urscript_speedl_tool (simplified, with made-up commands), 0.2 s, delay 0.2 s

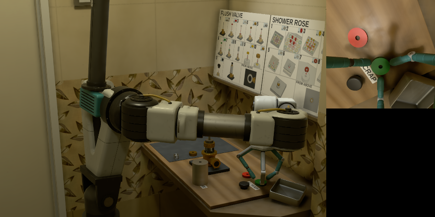R 332 721 1500, 0 100 0, 79 0 -62, 43, tips 0 -28 167, 24 14 167, -24 14 167. Camera 727, -1 27 96, 100 2 0

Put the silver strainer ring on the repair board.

speedl(in_tool([0.012, -0.144, -0.176, 0.00, 0.00, 0.00]), a=5)
rq_move(195)
set_thumb([0.000, -0.015, 0.008])
set_index([0.017, 0.011, 0.010])
set_middle([-0.017, 0.011, 0.010])
